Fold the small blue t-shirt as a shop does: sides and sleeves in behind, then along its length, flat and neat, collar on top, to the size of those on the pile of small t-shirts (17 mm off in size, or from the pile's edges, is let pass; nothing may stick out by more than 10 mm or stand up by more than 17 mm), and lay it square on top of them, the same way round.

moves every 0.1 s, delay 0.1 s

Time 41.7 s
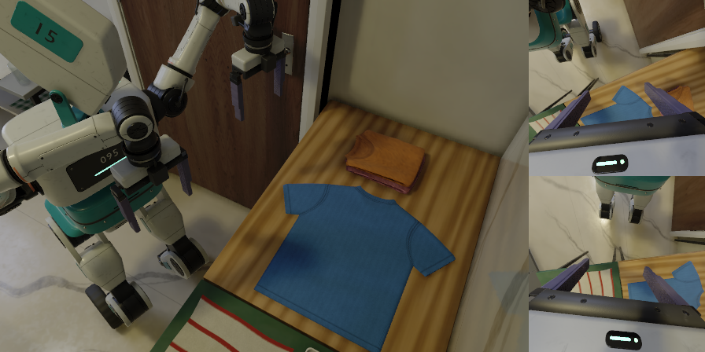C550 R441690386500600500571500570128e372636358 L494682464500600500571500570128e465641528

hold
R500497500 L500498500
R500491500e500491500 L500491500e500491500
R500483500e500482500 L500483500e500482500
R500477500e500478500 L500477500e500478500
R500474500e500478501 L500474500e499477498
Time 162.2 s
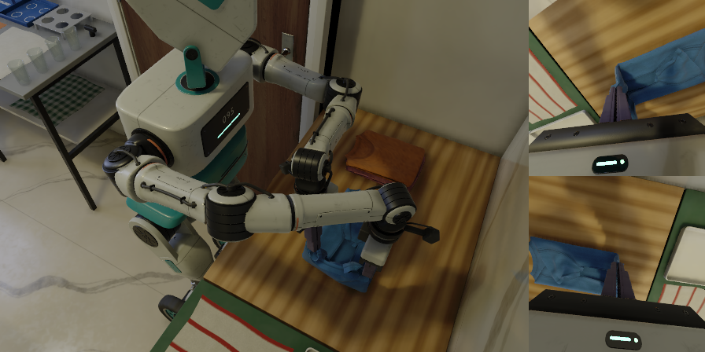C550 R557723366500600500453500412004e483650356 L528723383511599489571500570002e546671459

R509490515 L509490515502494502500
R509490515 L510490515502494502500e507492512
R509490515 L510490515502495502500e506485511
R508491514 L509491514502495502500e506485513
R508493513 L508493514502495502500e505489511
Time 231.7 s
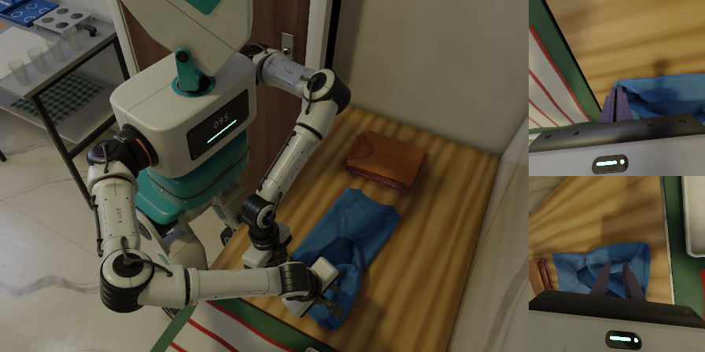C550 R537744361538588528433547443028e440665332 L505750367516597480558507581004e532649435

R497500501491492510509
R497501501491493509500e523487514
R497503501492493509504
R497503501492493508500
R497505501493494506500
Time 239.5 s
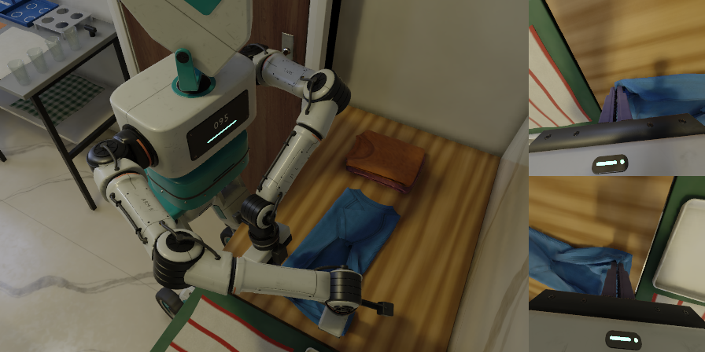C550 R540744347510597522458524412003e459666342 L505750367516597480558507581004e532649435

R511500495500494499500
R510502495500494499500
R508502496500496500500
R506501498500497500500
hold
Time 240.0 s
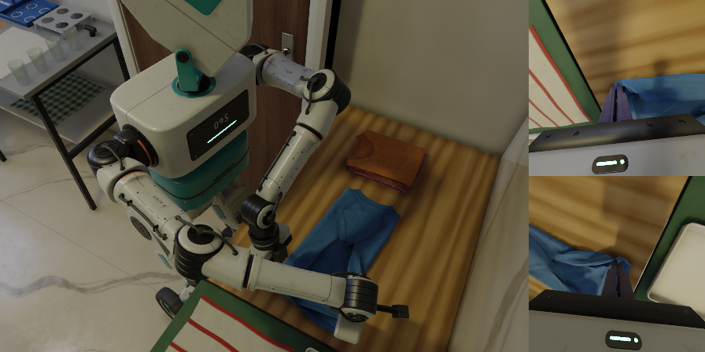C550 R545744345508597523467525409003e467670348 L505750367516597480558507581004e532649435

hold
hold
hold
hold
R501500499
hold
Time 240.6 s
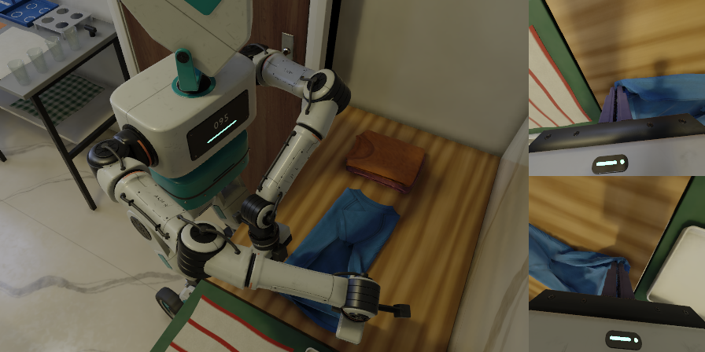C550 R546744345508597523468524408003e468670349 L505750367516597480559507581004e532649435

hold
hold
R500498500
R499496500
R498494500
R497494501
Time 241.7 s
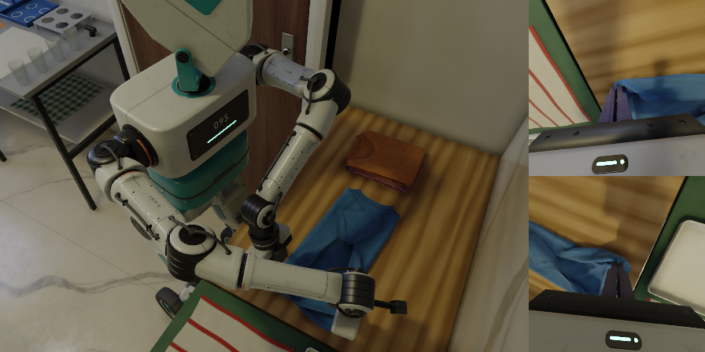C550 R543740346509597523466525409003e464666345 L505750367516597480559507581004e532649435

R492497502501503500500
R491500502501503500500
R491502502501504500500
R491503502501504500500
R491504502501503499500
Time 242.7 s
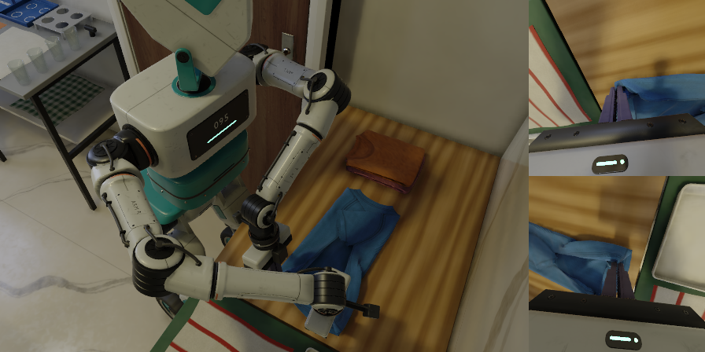C550 R534742348514596524455528415003e451664337 L505750367516597480558507581004e532649435

R496511500501501500500
R498509500
R499507500
R499504500
hold
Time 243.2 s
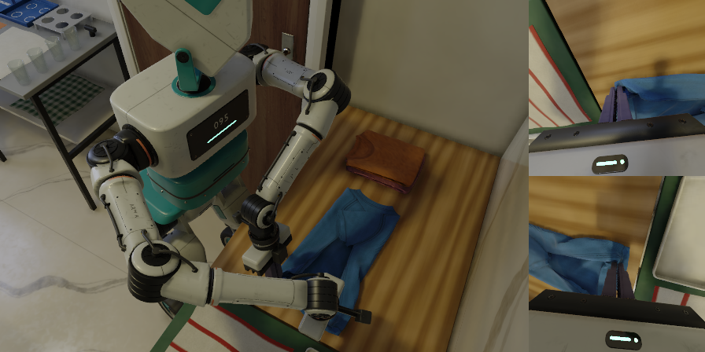C550 R532748348514596524454528416003e449666336 L505750367516597480558507581004e532649435

hold
hold
R499500498499500500522
R498499496
R498499496
R498499496
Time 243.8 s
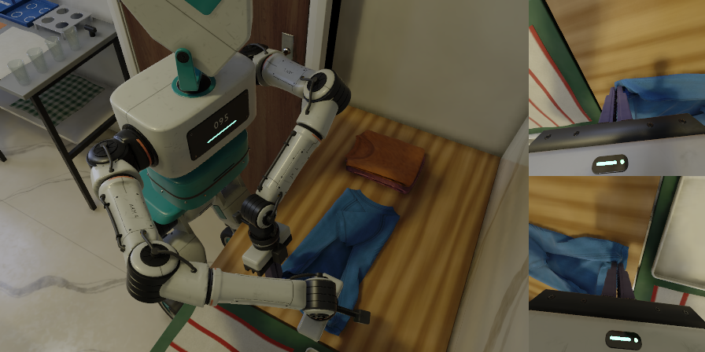C550 R531748347514596523454527416003e449666336 L505750367516597480558507581004e532649435

R498499497
R499499497500501500510
R499499497
R499499497499500500500
R499497496
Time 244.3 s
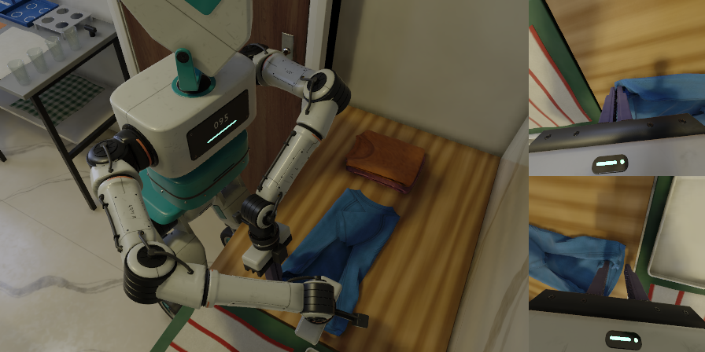C550 R530747346514596523453527416035e448665335 L505750367516597480558507581004e532649435

R499495496499501501500
R499493496498502502500
R500493496496501502500
R501493497496501503500
R502493497496502503500
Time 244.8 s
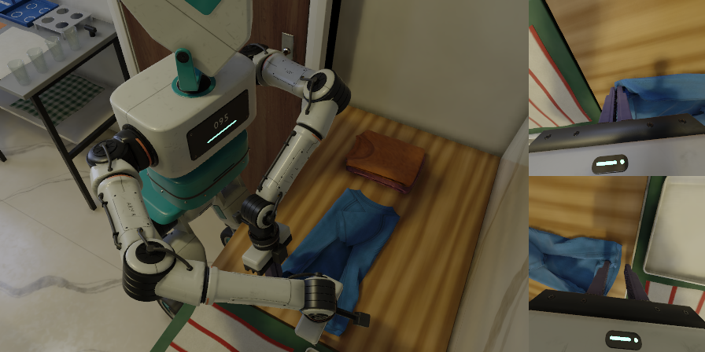C550 R530744343513597519451523416035e448663336 L505750367516597480558507581004e532649435

R503493497496502503500
R504493498496502503500
R505493499496502502500
R506494498496502502500
R507496498497501502500
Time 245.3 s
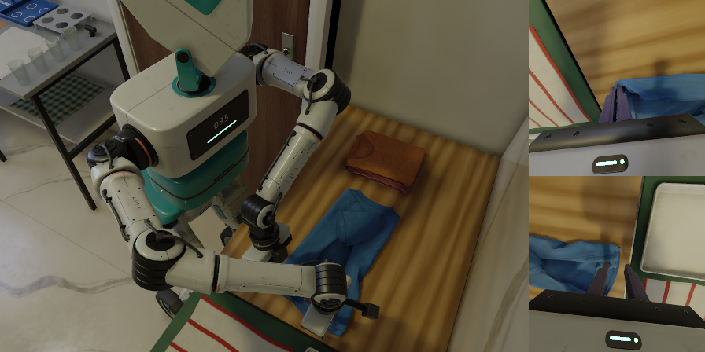C550 R532740342508599512447514416035e452659339 L505750367516597480558507581004e532649435

R507498499
R506499500499501501500
R504500500
hold
R501501499
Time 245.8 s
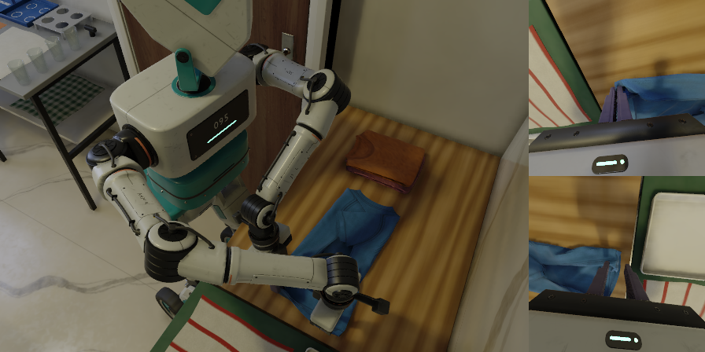C550 R535739342506600508445510417035e457659342 L505750367516597480558507581004e532649435

hold
R500500500
R500500500
R501502500500499500500
R503505501500498500500
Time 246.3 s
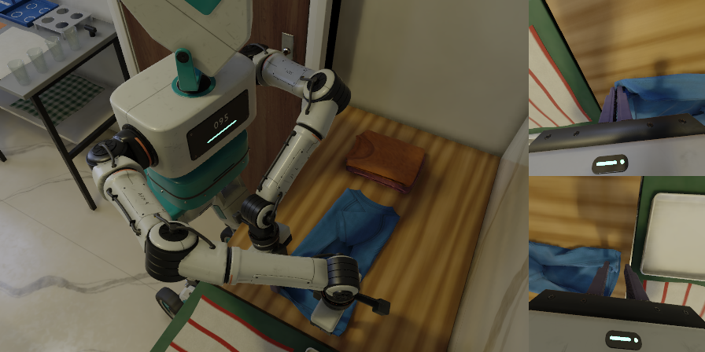C550 R535739342506600508445510417035e457659342 L505750367516597480559507581004e532649435

R503508502500497500500
R504510502499497500500
R504511501499498501500
R503512501500498501500
R502513501
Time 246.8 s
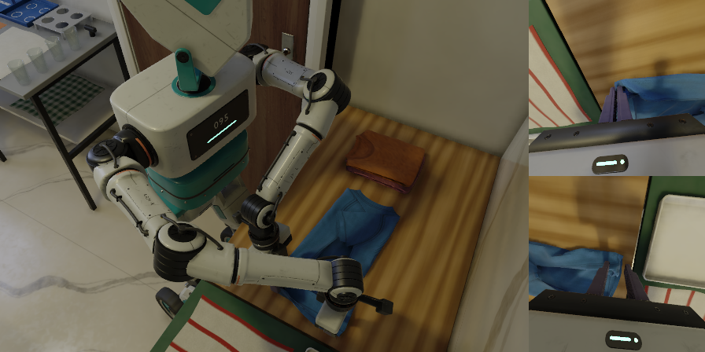C550 R537744343504600508449509414035e460662343 L505750367516597480558507581004e532649435

R501513501
R501512501499499500500
R501508500
R500504500
hold
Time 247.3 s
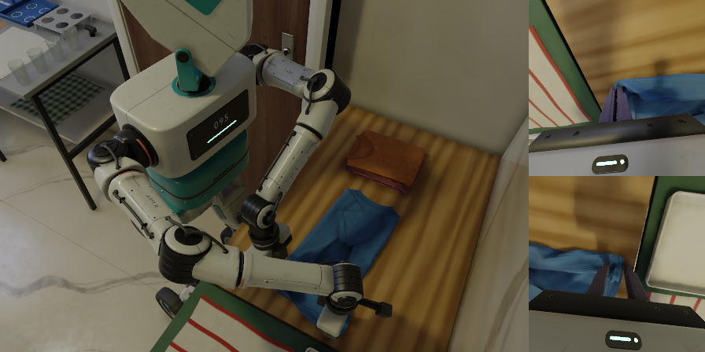C550 R537750343504600507451508413035e462665344 L505750367516597480558507581004e532649435

hold
R500500499500500500494
hold
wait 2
R500500500501500500492
R501501501
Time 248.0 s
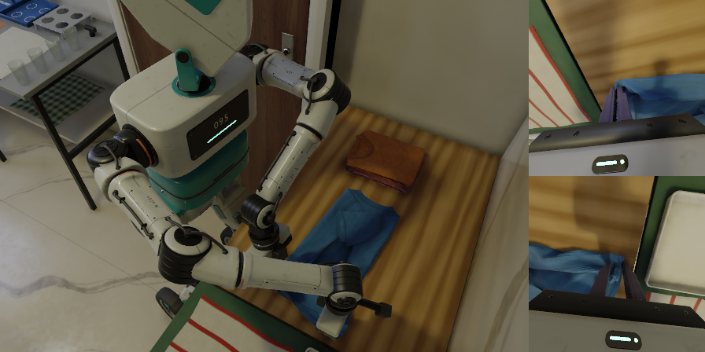C550 R537750343504600507451508413029e462665344 L505750367516597480559507581004e532649435

R501501501500500500493
R501501502
R501500502500500500494
hold
R501500501500500500497
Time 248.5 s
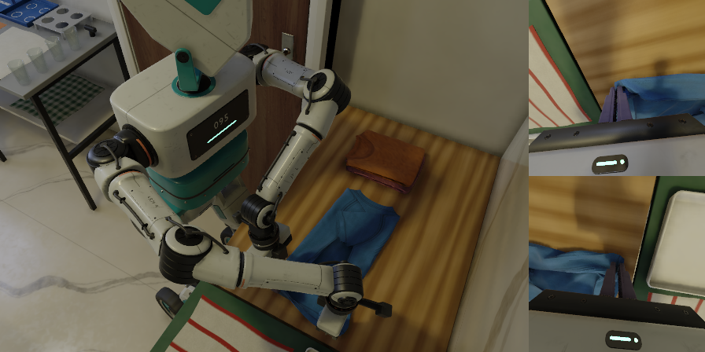C550 R538750344504600508451509413007e462666344 L505750367516597480558507581004e532649435

R501501501
R501501501
R501501502
hold
hold
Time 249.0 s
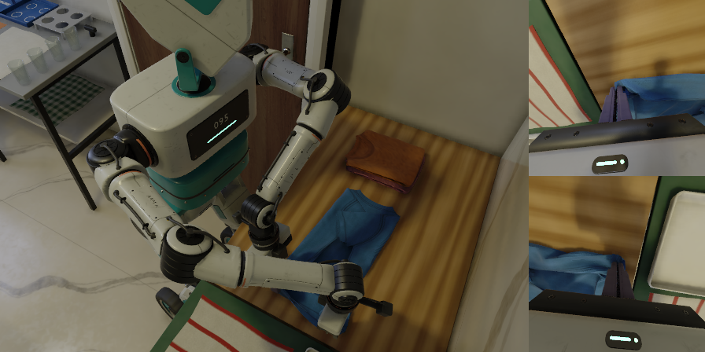C550 R538750344504600508451509414003e462666345 L505750367516597480558507581004e532649435

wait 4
R500501501
hold
hold
hold
R499498500
R499496500
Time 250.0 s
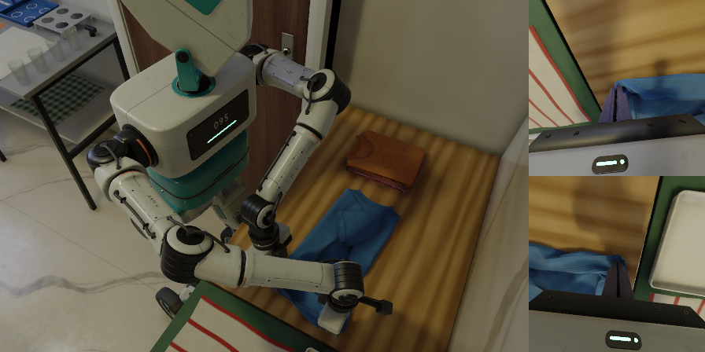C550 R538750345504600508451509413003e462666345 L505750367516597480558507581004e532649435

R498494500
R497492501501501500500
R496491502
R494491503502501500500
R493492504503502501500
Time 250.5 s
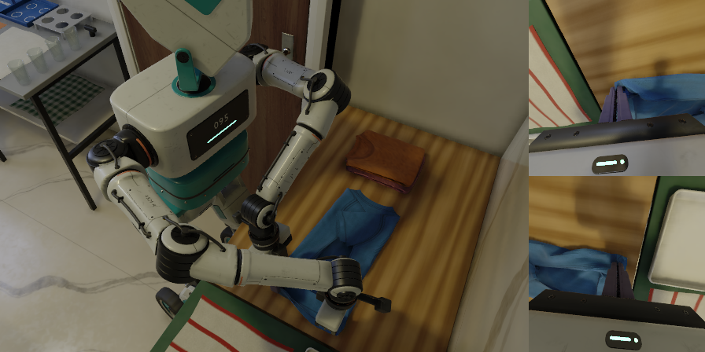C550 R537747345504600508450509414003e461663343 L505750367516597480559507581004e532649435

R493493504504502501500
R493494504504501500500
R491496505504501501500
R491497505504502501500
R491498505504502501500
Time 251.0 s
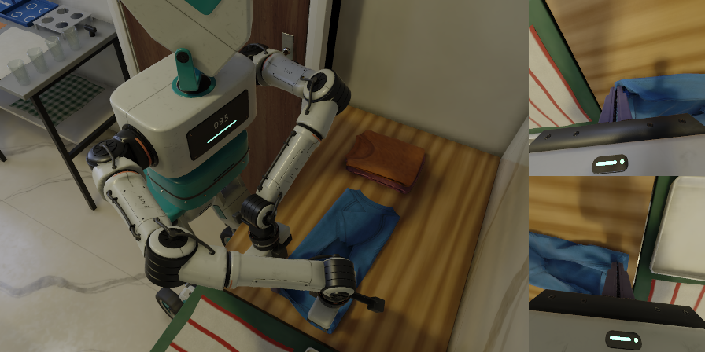C550 R532743348504599515447514416003e456662341 L505750367516597480559507581004e532649435

R490500505504502501500
R490502506504502501500
R491503506504502501500
R492504505504501501500
R492505504503501500500
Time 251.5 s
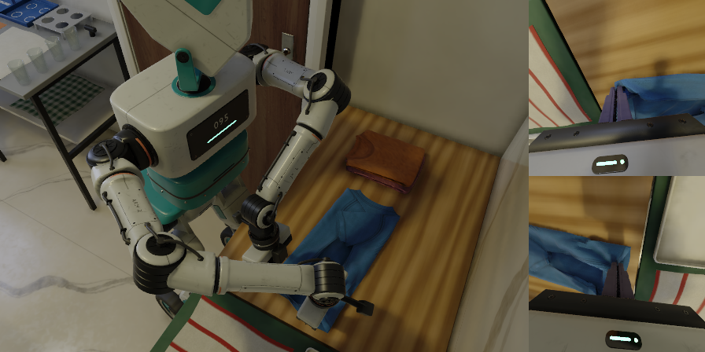C550 R527743351503598522444520420003e452662338 L505750367516597480559507581004e532649435

R493506504503501500500
R494506503e497500498
R496506502
R497505501
R498504501
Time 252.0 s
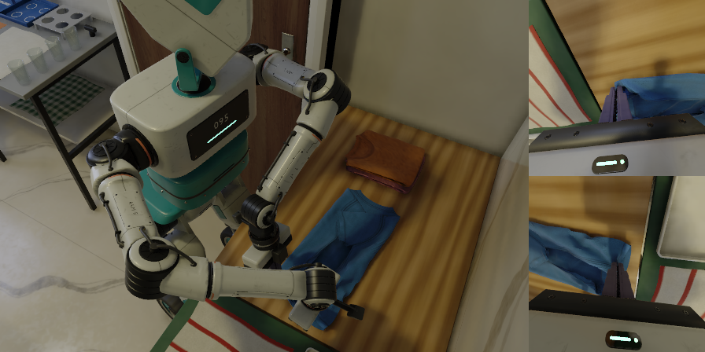C550 R524746353503597526443523421003e449663336 L505750367516597480558507581004e532649435

hold
hold
hold
R501501501501501501500 L500502499
R502502502 L499503499
R502503502 L499503499
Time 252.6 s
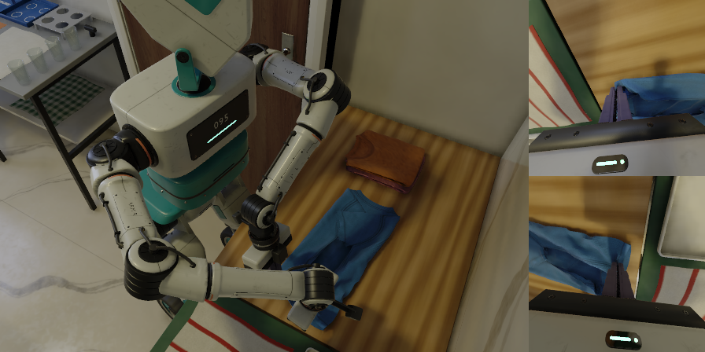C550 R523747353503597526442523422003e449664336 L505750367516597480558507581004e532649435

R502503501500500500521 L499503498500500500520
R500502499 L498503497
R499501498 L498503497e502509498
R498500497 L498503497e504510499
R498500497 L498503497e503509499
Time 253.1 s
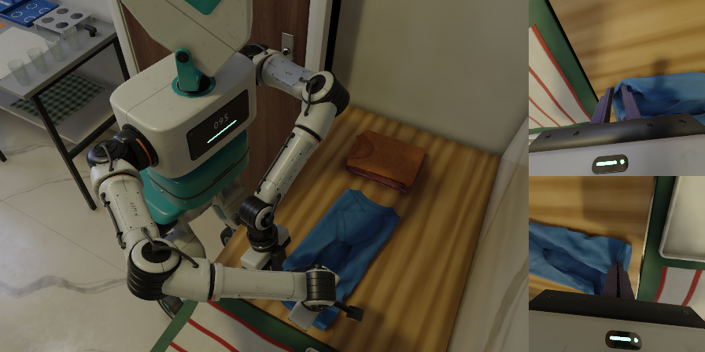C550 R524748354502596526442523422011e449664336 L504750366517597480559507581024e531651435

R498500496 L497503497e501506499
R498500496500500500506 L497502496499500500506
R498499497 L497502496
R498499497 L498502497
R499498496 L497501495500500501500
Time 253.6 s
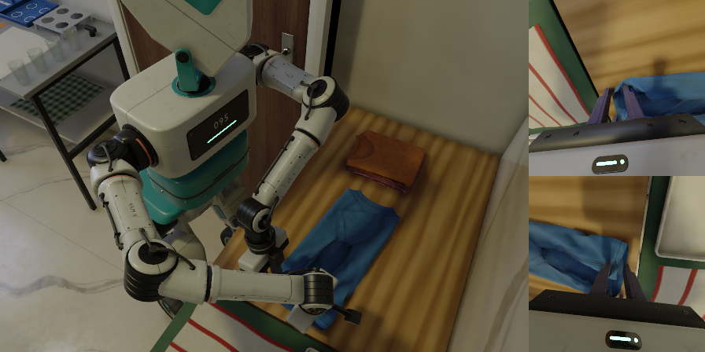C550 R523748352503596526442523422030e448664336 L503750365517596480559507581030e531653434

R499496495 L496499494
R499495495 L496497494501500501500
R499494495 L496495495501500501500
R500493495500500501500 L497493495501500501500
R501492495 L497492496501500501500
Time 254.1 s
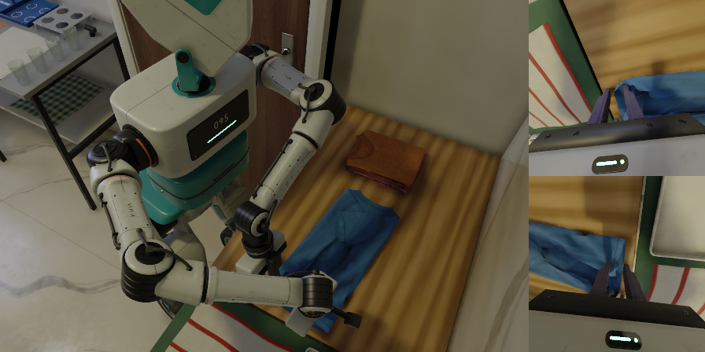C550 R522746349502596526442523422030e447663335 L502749362516597481558506581030e529654432

R502491495499500501500 L498491498501500502500
R503490496 L499490498501500502500
R504490496498500501500 L499489499502500501500
R505490495498500501500 L499489500
R506490495498500501500 L499488500501500501500
